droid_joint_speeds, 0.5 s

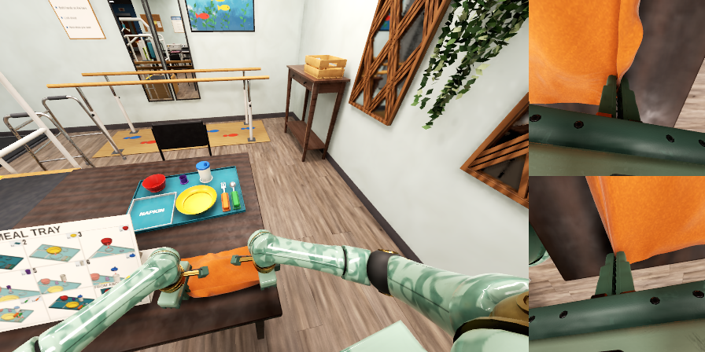R joints 33 24 -64 99 72 -111 13, 355 -103 26, -1 -1 -100, 99 -11 -1, 2. L joints 38 31 -66 93 72 -98 156, 395 156 13, 1 0 -100, -95 33 -1, 4. Torso joints 377. Base. Head -18 40. Camera 133 -27 678, 73 -24 -64, -31 -95 0

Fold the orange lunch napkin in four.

[0.09, 0.00, 0.06, 0.09, 0.20, -0.22, 0.14, 1.00, 0.12, 0.04, 0.03, 0.15, 0.21, -0.23, 0.13, 1.00, -0.002, 0.000, 0.000, 0.000, 0.00, 0.00]
